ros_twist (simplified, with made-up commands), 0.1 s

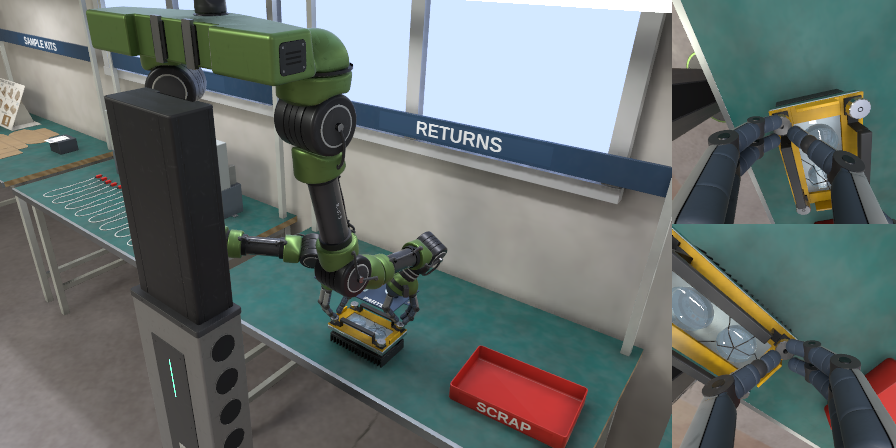R 440 -213 891, 0 0 -100, 75 -66 0, 6, tips 0 -12 145, 12 11 146, -12 11 147. L 347 -46 891, 0 0 -100, 95 -30 0, 6, tips 0 13 145, 12 -11 147, -12 -11 147. Base. Camera -677 -916 1862, 68 58 -45, 65 -76 0

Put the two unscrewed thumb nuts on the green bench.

right_twist: {linear: {x: -0.003, y: 0.001, z: -0.040}, angular: {x: 0.00, y: 0.00, z: 0.00}}
right_gripper: {position: 0.036}
right_thumb: {thumb_x: 0.000, thumb_y: 0.000, thumb_z: 0.000}
right_index: {index_x: 0.000, index_y: 0.000, index_z: 0.000}
right_middle: {middle_x: 0.000, middle_y: 0.000, middle_z: 0.000}
left_twist: {linear: {x: -0.002, y: 0.004, z: -0.037}, angular: {x: 0.00, y: 0.00, z: 0.00}}
left_gripper: {position: 0.036}
left_thumb: {thumb_x: 0.000, thumb_y: 0.000, thumb_z: 0.000}
left_index: {index_x: 0.000, index_y: 0.000, index_z: 0.000}
left_middle: {middle_x: 0.000, middle_y: 0.000, middle_z: 0.000}
cmd_vel: {linear: {x: 0.000, y: 0.000}, angular: {z: 0.00}}
